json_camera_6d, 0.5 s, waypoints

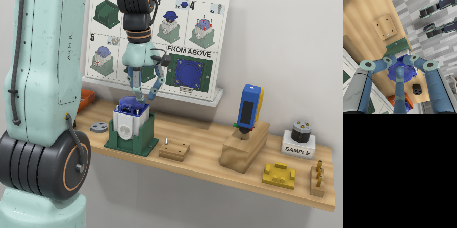R -71 -47 996, 5 90 44, -96 16 -22, 16, tips 0 -16 147, 14 8 146, -14 8 146. Base. Camera 591, 6 -89 -46
{"arm": {"position": [-0.071, -0.047, 0.996], "rotation": [0.264, 0.415, -0.871, -0.963, 0.156, -0.218], "gripper": 0.016, "thumb": [0.000, -0.016, 0.147], "index": [0.014, 0.008, 0.146], "middle": [-0.014, 0.008, 0.146]}, "base": [0.000, 0.000, 0.000]}

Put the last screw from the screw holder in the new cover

{"arm": {"position": [-0.028, -0.003, 1.023], "rotation": [-0.269, 0.419, -0.867, -0.962, -0.162, 0.220], "gripper": 0.016, "thumb": [0.000, -0.016, 0.147], "index": [0.013, 0.008, 0.146], "middle": [-0.014, 0.008, 0.147]}, "base": [0.000, 0.000, 0.000]}
